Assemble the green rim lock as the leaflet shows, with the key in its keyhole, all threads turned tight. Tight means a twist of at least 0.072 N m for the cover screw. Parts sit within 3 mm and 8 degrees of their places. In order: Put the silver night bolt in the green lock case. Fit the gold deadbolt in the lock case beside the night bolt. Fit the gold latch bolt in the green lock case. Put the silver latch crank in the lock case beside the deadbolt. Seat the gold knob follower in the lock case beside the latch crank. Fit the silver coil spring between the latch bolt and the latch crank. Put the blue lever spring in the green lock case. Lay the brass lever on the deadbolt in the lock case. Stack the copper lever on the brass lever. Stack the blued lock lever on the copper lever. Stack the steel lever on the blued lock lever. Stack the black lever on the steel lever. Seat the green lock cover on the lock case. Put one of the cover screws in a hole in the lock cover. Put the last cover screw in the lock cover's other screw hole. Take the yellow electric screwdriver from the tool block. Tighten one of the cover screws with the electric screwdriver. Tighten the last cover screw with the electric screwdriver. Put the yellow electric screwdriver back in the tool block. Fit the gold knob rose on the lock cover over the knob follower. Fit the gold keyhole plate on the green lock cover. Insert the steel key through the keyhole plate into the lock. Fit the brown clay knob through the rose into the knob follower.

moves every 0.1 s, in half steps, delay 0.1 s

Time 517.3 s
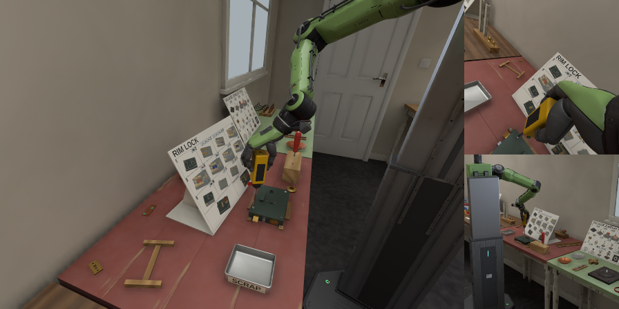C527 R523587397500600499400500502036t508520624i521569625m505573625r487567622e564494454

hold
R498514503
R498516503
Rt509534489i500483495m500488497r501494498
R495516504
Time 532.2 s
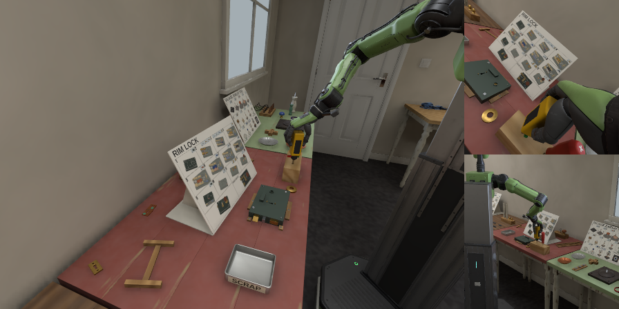C527 R572594464500600500400500509041t515519624i522574625m504575626r487565621e636504509

Rt500494500i500505500m500505500r500506500
Rt500490500i500512500m500510499r500515501
Ri499508500m500507499r500514501
Rt501496500r500512500
hold
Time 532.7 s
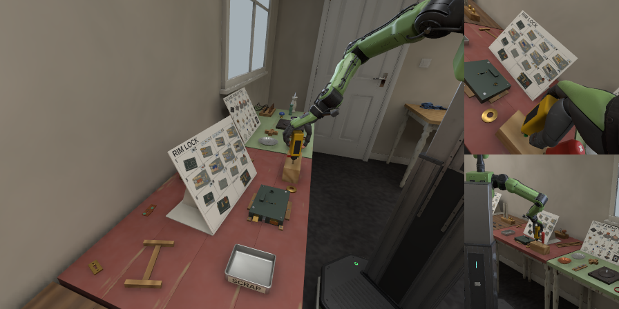C527 R572594464500600500400500509060t515509624i521584625m504585625r487583622e636504509

hold
hold
Rm500499500
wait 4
R500494500e500494500
R500480500e500480500
R500462500e497460501
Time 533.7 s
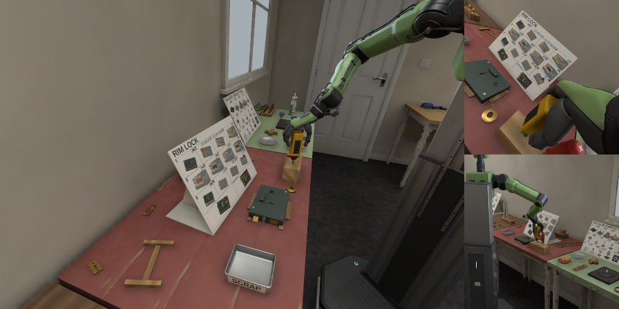C527 R572593464500600501400500509060t515509624i521584625m504584625r487584621e635502509

R501448498e489442503
R501444498e482434503
R500448500e485440503
R500454500e497452501
R502460501e507464500
